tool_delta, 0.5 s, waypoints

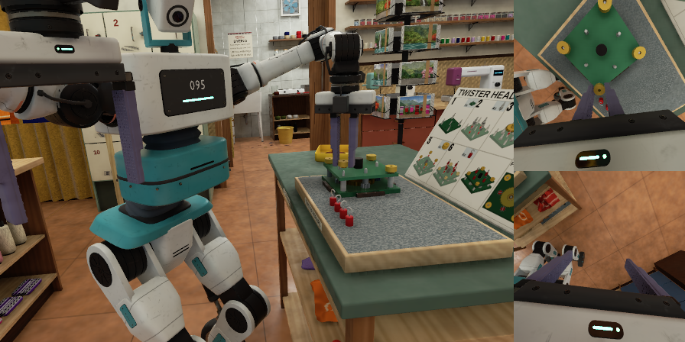R -208 115 361, 0 100 0, -57 0 -82, 128. L 199 211 776, 0 100 0, 88 0 -48, 26. Base. Camera 333, -2 28 96, 100 6 0

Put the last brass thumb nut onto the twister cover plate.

R500500500 L500501519500500480475 B500500500
